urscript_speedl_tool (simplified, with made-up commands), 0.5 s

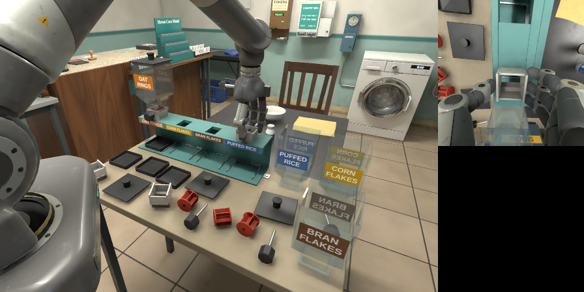R 95 346 745, 0 100 0, 48 0 88, 53, tips 0 -39 176, 30 37 178, 0 37 178, -30 37 178. Base. Camera 512, 0 48 88, 100 0 0

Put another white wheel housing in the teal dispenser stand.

speedl(in_tool([0.000, 0.000, 0.000, 0.00, 0.00, 0.00]), a=5)
rq_move(149)
set_thumb([0.000, -0.012, 0.000])
set_index([0.000, 0.007, 0.000])
set_middle([0.000, 0.007, 0.000])
set_ring([0.000, 0.007, 0.000])
set_base([0.000, 0.000, 0.000])
